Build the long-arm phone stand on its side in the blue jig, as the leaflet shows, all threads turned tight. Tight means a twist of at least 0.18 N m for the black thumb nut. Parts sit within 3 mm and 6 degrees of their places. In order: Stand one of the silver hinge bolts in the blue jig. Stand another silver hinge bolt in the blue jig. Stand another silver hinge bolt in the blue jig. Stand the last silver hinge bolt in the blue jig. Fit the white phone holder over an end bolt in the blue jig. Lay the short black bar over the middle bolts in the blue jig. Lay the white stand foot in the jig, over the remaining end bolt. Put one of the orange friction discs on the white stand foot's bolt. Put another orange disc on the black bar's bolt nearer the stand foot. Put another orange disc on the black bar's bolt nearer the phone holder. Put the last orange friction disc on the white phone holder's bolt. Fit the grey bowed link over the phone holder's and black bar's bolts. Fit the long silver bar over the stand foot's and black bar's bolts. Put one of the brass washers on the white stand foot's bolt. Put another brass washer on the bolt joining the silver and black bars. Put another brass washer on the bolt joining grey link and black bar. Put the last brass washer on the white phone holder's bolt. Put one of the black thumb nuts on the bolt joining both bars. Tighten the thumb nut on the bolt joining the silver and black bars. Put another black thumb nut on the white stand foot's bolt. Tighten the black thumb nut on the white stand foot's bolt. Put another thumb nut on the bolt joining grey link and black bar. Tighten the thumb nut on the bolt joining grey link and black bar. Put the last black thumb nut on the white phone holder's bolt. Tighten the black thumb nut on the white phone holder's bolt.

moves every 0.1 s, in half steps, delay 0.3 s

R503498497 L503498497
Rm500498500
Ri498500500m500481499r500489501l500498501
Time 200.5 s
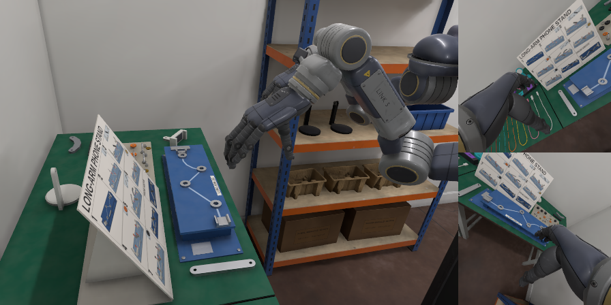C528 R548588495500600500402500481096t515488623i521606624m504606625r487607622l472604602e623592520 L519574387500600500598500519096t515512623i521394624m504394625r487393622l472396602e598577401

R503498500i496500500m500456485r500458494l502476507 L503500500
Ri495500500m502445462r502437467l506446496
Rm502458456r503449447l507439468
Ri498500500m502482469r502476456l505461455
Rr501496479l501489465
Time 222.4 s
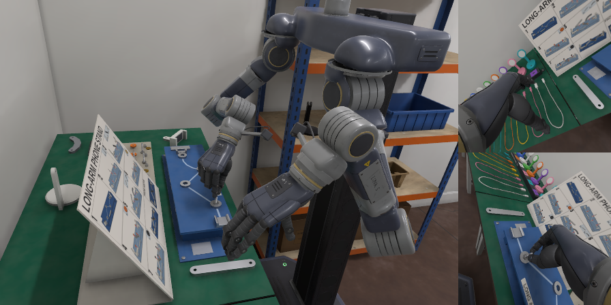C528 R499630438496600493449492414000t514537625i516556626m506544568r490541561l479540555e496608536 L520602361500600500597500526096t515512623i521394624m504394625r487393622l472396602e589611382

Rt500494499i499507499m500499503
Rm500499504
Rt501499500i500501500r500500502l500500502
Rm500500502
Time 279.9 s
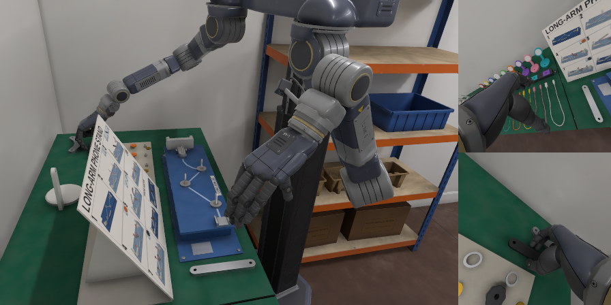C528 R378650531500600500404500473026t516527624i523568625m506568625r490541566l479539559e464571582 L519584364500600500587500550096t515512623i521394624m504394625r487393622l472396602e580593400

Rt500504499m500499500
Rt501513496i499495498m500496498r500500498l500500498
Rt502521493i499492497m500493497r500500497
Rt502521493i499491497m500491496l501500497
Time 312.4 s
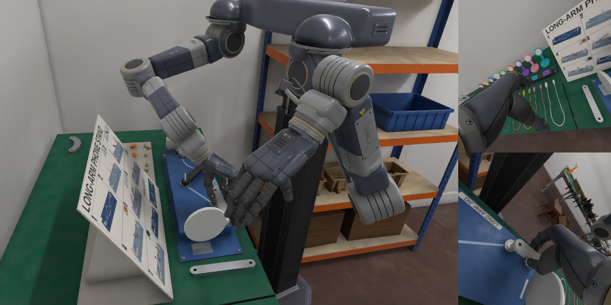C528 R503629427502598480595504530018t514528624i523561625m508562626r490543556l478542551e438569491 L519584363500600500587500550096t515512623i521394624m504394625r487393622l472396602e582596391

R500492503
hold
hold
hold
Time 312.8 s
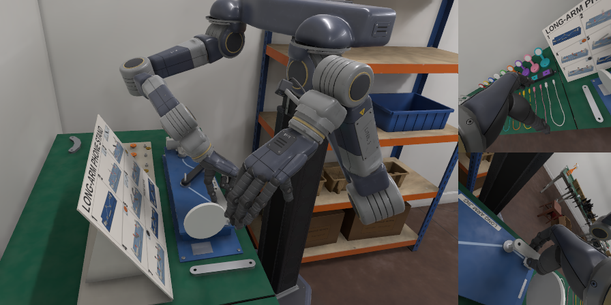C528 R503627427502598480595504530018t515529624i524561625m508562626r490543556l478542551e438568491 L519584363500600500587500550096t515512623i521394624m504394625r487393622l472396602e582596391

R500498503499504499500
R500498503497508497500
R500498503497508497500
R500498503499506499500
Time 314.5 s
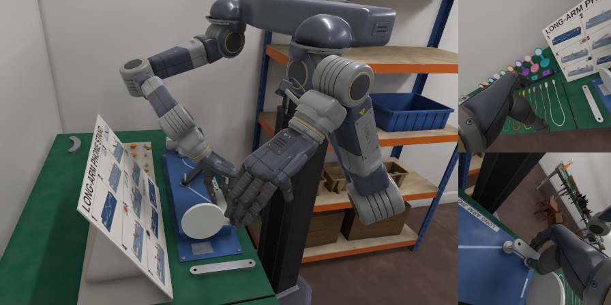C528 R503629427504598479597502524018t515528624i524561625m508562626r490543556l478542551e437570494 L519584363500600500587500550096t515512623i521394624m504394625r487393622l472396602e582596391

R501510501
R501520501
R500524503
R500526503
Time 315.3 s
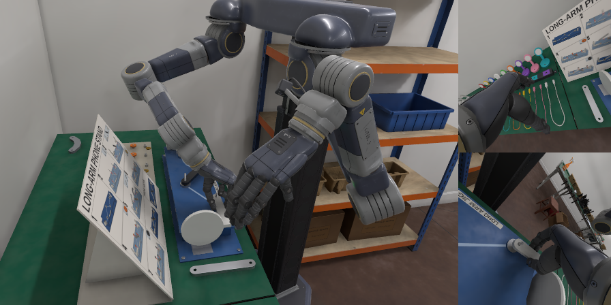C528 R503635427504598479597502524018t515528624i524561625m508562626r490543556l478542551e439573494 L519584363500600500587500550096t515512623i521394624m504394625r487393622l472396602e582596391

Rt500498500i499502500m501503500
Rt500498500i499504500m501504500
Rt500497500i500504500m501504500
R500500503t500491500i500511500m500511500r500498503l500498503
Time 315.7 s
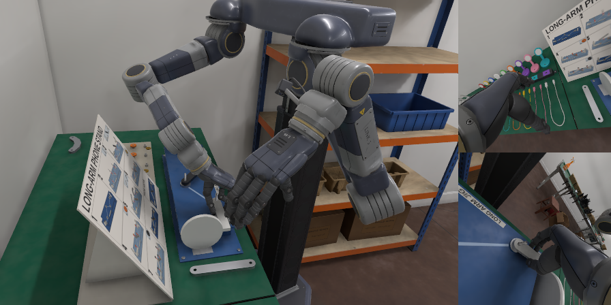C528 R503637428504598479597502524022t515526625i524562626m507563626r490543556l478542551e439574494 L519584363500600500587500550096t515512623i521394624m504394625r487393622l472396602e582596391

Rt500494500i500509500m499509500r500497504l500499503
Rr500498507l501498506
Rl501500504
Rr500499503l500500503
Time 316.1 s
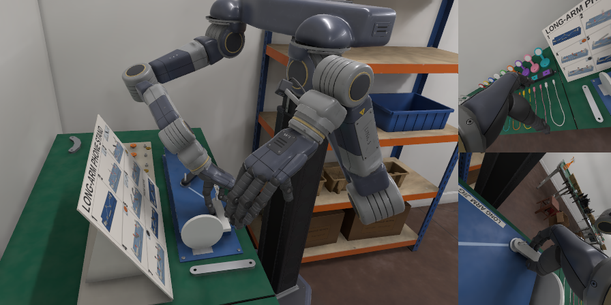C528 R503637427503598478597502524031t515523624i524568626m508568626r490543557l478542551e439573494 L519584363500600500587500550096t515512623i521394624m504394625r487393622l472396602e582596391

Rr500500502l500500502
Rr500500502
Rr500500502
Rr500500502l500500501
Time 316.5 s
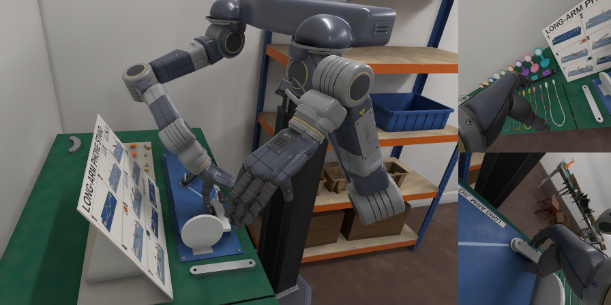C528 R503637427503598478597502524041t515519624i523574626m507575626r490540564l478540557e439574494 L519584363500600500587500550096t515512623i521394624m504394625r487393622l472396602e582596391

R500496503
R500478506
R498460511500504500500l501499501
R497452527503514500500e480486528
R492452544503526500500t500504500i500497500m500496500
R487460569504538501500t500508499i500496499m499496499r500500499
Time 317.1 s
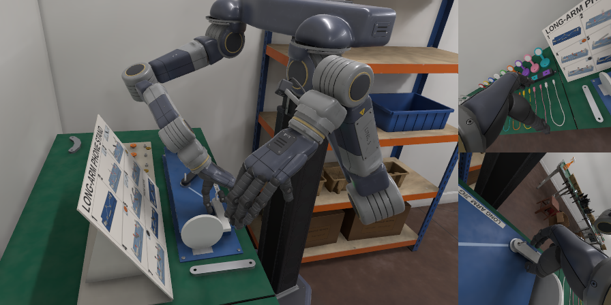C528 R503635428503598478597502524041t515519624i523574626m507575626r490540566l478540559e438573494 L519584363500600500587500550096t515512623i521394624m504394625r487393622l472396602e582596391

R482468592506546500500t500503500i500497500r500500499
R478476599506550500500t501507499i500496500m500496499l500500499
R473482599507550498500t501514497i499493499m500492498r500500497l500500497
R466488598505550497500t500499500i500501500m500501500r500500501l500500501
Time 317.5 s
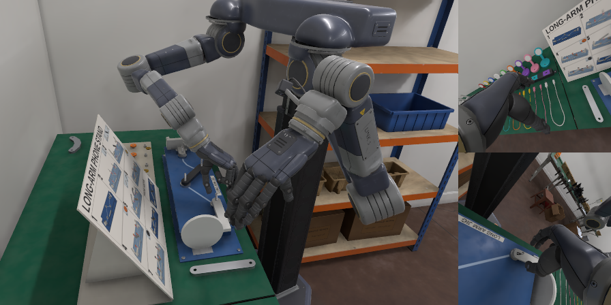C528 R501625437499598480600502505035t515522624i523572625m507572626r490540566l479539560e432569506 L519584363500600500587500550096t515512623i521394624m504394625r487393622l472396602e582596391

R457492593505550497500t499494501m500503501r500500501l500500501e515486651
R447494586505550497500i501504501e535484652
R435498579505550497500
R421504567505548497500
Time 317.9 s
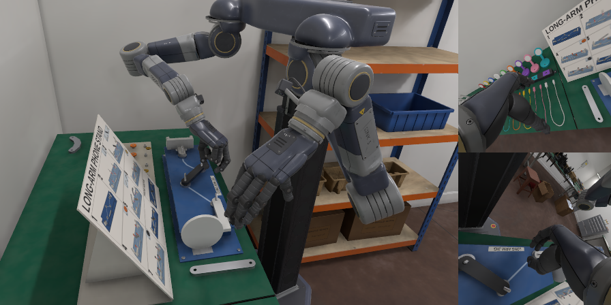C528 R492621462493599486593501462023t516530623i523568625m506568624r490540565l479539559e429563544 L519584363500600500587500550096t515512623i521394624m504394625r487393622l472396602e582596391

R414508554507548495500
R406512539505550494500
R401516529504550496500
R399518520503550497500
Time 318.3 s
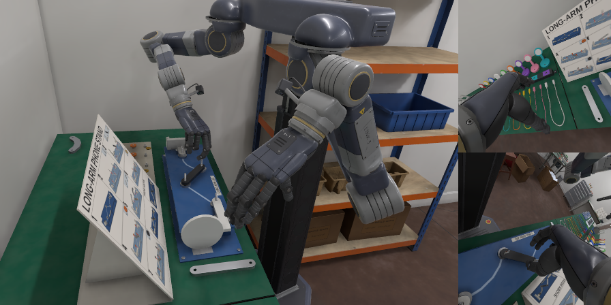C528 R479621476492599492575500434033t515523624i524571626m506570625r490540566l479539560e438559568 L519584364500600500587500550096t515512623i521394624m504394625r487393622l472396602e582596391

R398522508501550496500
R401528500503550494500e509522502
R405534495501550496500e500524492
R417542493501544496500
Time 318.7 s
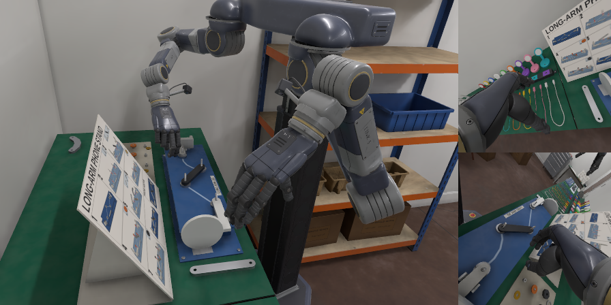C528 R454625483495600498540500408033t515523624i524571626m506570625r490540566l479539560e451558583 L519584363500600500587500550096t515512623i521394624m504394625r487393622l472396602e582596391

R436546494500538497500
R460542497499532499500
R482536500500522500500
R494520500500512500500
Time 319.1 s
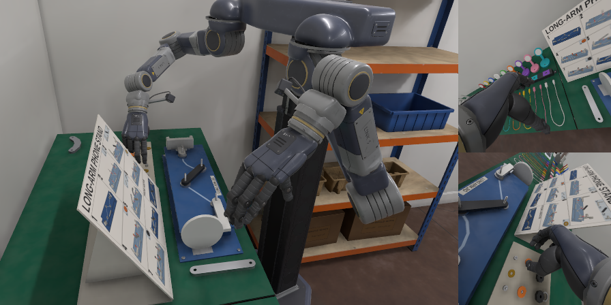C528 R435634482500600500505500400033t515523624i524571626m506570625r490540566l479539560e450564580 L519584363500600500587500550096t515512623i521394624m504394625r487393622l472396602e582596391

R500506500
hold
hold
hold
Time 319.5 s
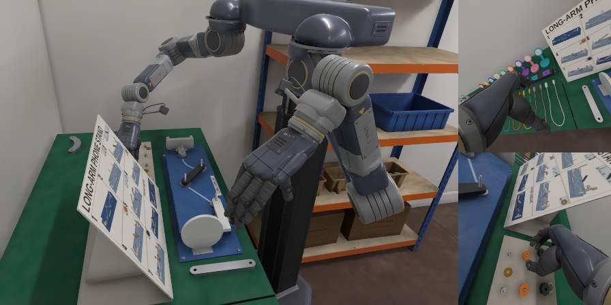C528 R430640482501600500491500400033t515523624i524571626m506570625r490540566l479539560e450567579 L519584363500600500587500550096t515512623i521394624m504394625r487393622l472396602e582596391

hold
R503498500
hold
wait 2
R500512500
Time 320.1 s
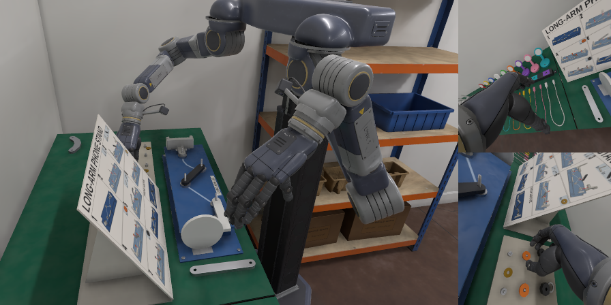C528 R430640482500600500491500400033t515523624i524571626m506570625r490540566l479539560e450567579 L519584363500600500587500550096t515512623i521394624m504394625r487393622l472396602e582596391

R500526500
R501528501
R501524501
R501518501
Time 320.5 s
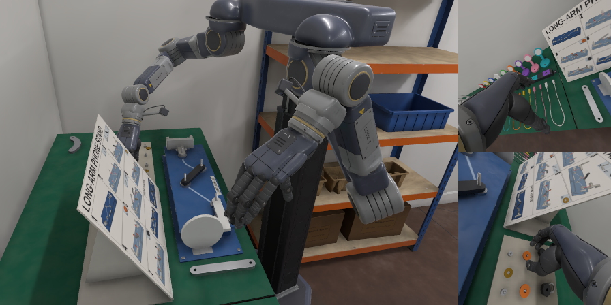C528 R430642481500600500491500400033t515523624i524571626m506570625r490540566l479539560e450567579 L519584363500600500587500550096t515512623i521394624m504394625r487393622l472396602e582596391

R503512500
hold
hold
Rt500505500i500495500m500496500
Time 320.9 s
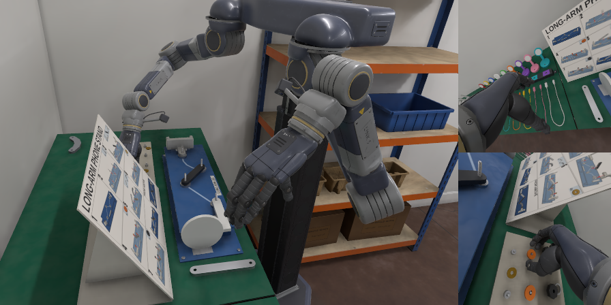C528 R430647481500600500491500400033t515523624i524571626m506570625r490540566l479539560e451571578 L519584363500600500587500550096t515512623i521394624m504394625r487393622l472396602e582596391

Ri500494500m500495500
Rt500505500i500494500m500495500
Rt500504500i500494500m500495500
Rt500504500i500494500m500495500
Rt500504500i500494500m500495500
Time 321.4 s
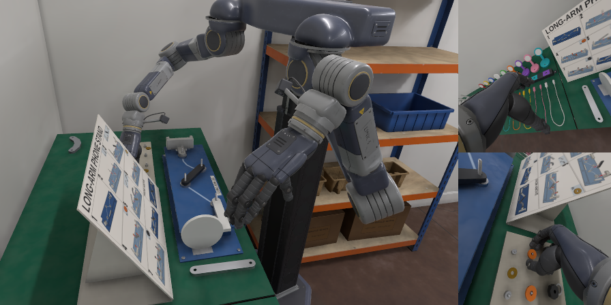C528 R430647481500600500491500400024t515527624i524566626m506567625r490540566l479539560e451571578 L519584363500600500587500550096t515512623i521394624m504394625r487393622l472396602e582596391

Rt500501500i500498500m500499500
Rt501505499i499497499m500498499r500500499l500500499
Rt501510497i499496498m500497498r500500497l501500497
hold
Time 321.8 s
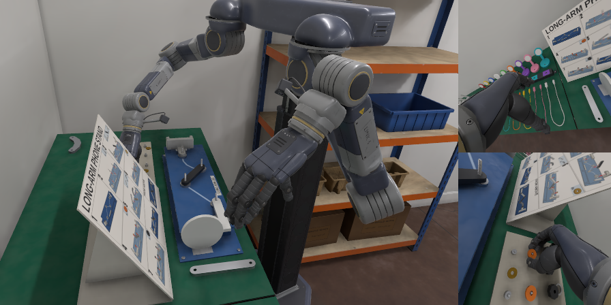C528 R430647481500600500491500400018t515529625i524561626m506562626r490540566l479539560e451571578 L519584363500600500587500550096t515512623i521394624m504394625r487393622l472396602e582596391

Rt501510497i499494498m500495498r500500497l501501497
Rt501509498r500500497l501500497
Rl500500498
Rr500500497l500500498
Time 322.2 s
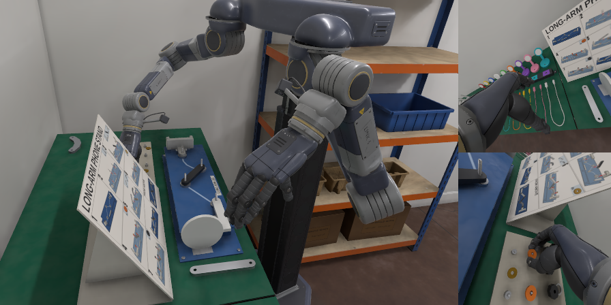C528 R430647481500600500491500400016t515530624i524561626m506562625r490540563l479539557e451571578 L519584363500600500587500550096t515512623i521394624m504394625r487393622l472396602e582596391

hold
R500498500i499495499r500501497l500501498
R501484501
R501468501
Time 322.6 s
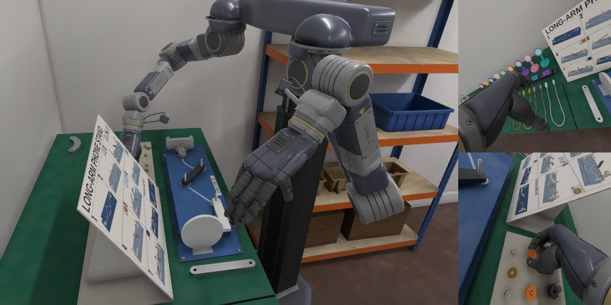C528 R430647481500600500491500400016t515530624i524560625m506562625r490540560l479540554e451571578 L519584363500600500587500550096t515512623i521394624m504394625r487393622l472396602e582596391

R507450501500492500500r499501499l500501499
R520438502500482500500
R541432499500474500500
R561432498500470500500r500501499l500501499
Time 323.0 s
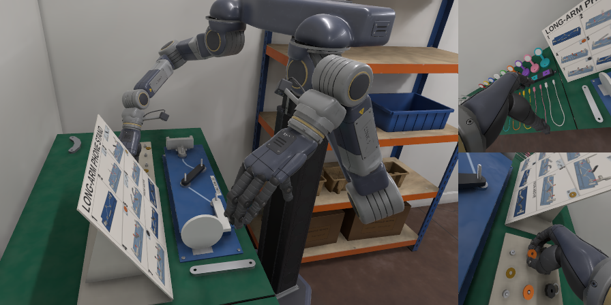C528 R430644481500600500491500400016t515530624i524560626m506562625r490541558l479540552e451569579 L519584363500600500587500550096t515512623i521394624m504394625r487393622l472396602e582596391

R578440494500470500500
R587450490500470500500
R591462482500470500500
R591470474500470500500
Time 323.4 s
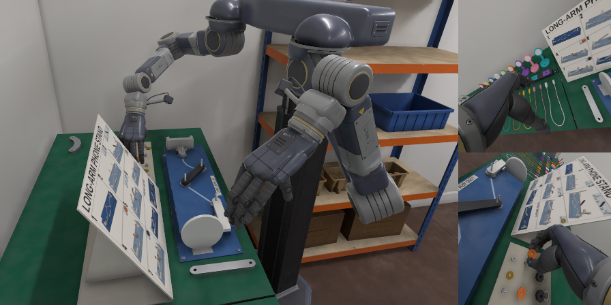C528 R439630481500600500509500400016t515530624i524560626m506562625r490541557l478542552e449561581 L519584363500600500587500550096t515512623i521394624m504394625r487393622l472396602e582596391

R589476464500470497500
R587482454500468497500
R583490446500468500500
R579494439500470500500
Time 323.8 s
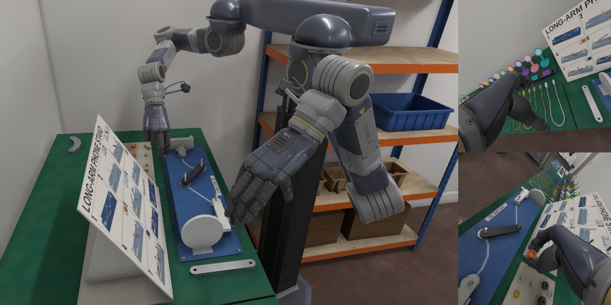C528 R458620477499600500532500405016t515530624i524560626m506562625r490542556l478542551e445556577 L519584364500600500587500550096t515512623i521394624m504394625r487393622l472396602e582596391

R573498431499470499500
R568502427499470499500
R564508423500470500500
R560512425499470501500
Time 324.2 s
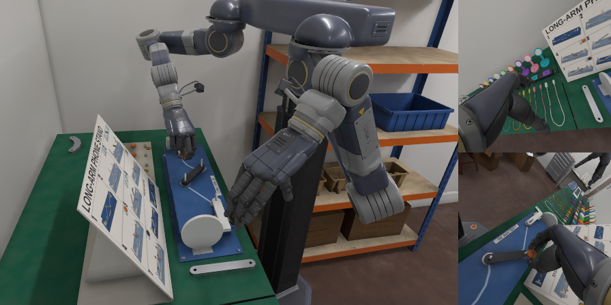C528 R477618465500600501554500416016t515530624i524560626m506562625r490542556l478542551e432558557 L519584363500600500587500550096t515512623i521394624m504394625r487393622l472396602e582596391

R554518433497472500500
R545520444499476499500
R536520460499482499500
R526518477497488500500
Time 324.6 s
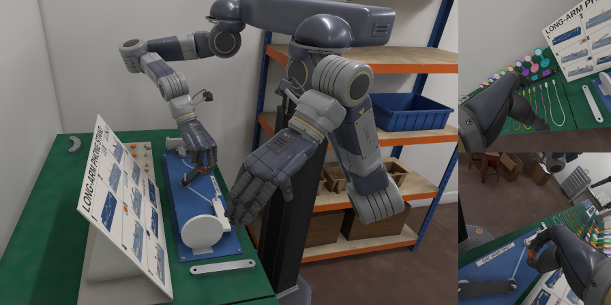C528 R492620446500600501574500432016t515530624i524560626m506562625r490542556l478542551e427564522 L519584363500600500587500550096t515512623i521394624m504394625r487393622l472396602e582596391

R514510491499494501500
R504504501500498500500
R500500503
hold
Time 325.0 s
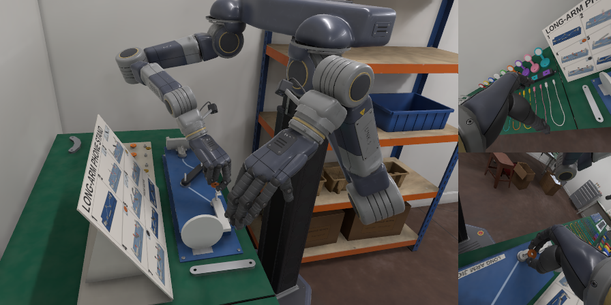C528 R499624438500600500582500442016t515530624i524560626m506562625r490542556l478542551e430566511 L519584363500600500587500550096t515512623i521394624m504394625r487393622l472396602e582596391

hold
R502504504
R502510507
R500512508
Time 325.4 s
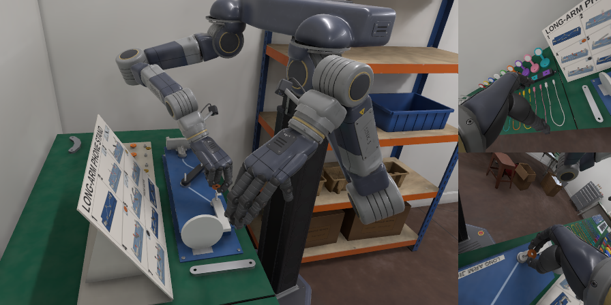C528 R499625438500600500582500442016t515530624i524560626m506562625r490542556l478542551e430566511 L519584363500600500587500550096t515512623i521394624m504394625r487393622l472396602e582596391

R500512506
R501510501
R501510499
R501508499
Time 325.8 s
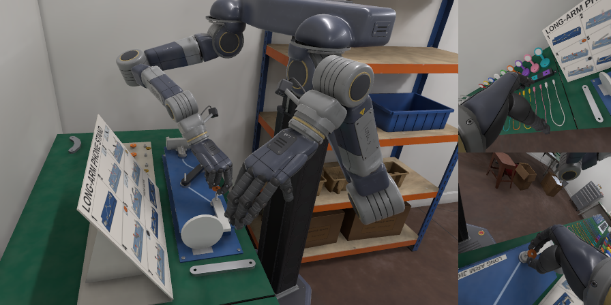C528 R500627439500600500582500442016t515530624i524560626m506562625r490542556l478542551e430568512 L519584363500600500587500550096t515512623i521394624m504394625r487393622l472396602e582596391

R501506499
R501506501
R500506503
Rm500496499r500501499
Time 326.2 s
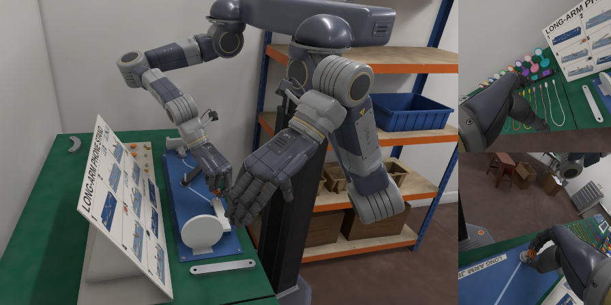C528 R500629438500600500582500442016t515530624i524560626m506562625r490542556l478542551e430568512 L519584363500600500587500550096t515512623i521394624m504394625r487393622l472396602e582596391

hold
hold
R503506503
R502514504
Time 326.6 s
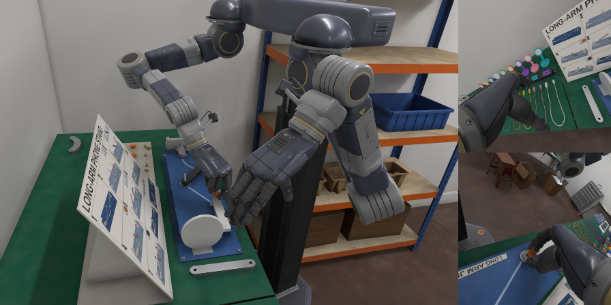C528 R500630438500600500582500442016t515530624i524560626m506562626r490543556l478542551e431569512 L519584363500600500587500550096t515512623i521394624m504394625r487393622l472396602e582596391

R500516503
R500512503t500508498i499496498m500497499
R501506501t500503500i500499500m500499500
Rt500499500i500501500m500501500
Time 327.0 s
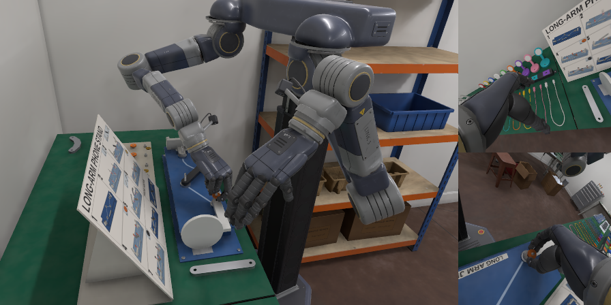C528 R500633438500600500582500442016t515530624i524560626m507562626r490543556l478542551e431570512 L519584363500600500587500550096t515512623i521394624m504394625r487393622l472396602e582596391

Rt500498500i500502500m500502500
Rt500497500i500503500m500503500
Rt500496500i500504500m500504500
Rt501496500i500508500m500505500r500499504l501498503
